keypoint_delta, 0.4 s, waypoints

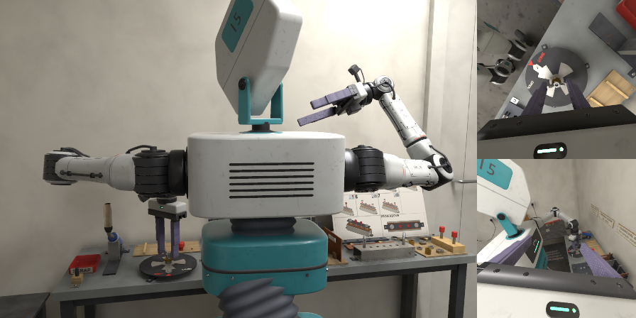R 211 -14 1072, -92 31 -22, -10 36 93, 128. L -228 428 1101, 0 100 0, -82 0 57, 51. Base. Camera 485, 0 11 99, 100 0 0

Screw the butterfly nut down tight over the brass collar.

R500500500 L502499505496499503503499498 B500500500
